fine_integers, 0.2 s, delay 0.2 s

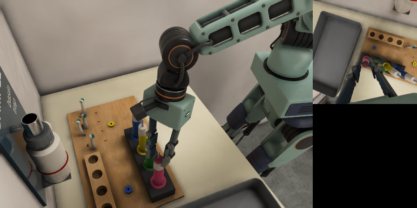R 514 318 186, 13 16 -98, 76 -65 0, 32. Base. Camera 557 667 721, -7 -70 -71, -99 10 0
51359,31783,18610,-27586,-12720,-2899,3178,0,0,0

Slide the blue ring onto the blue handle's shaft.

55223,34196,17338,-25616,-15546,-3119,3178,2,0,0
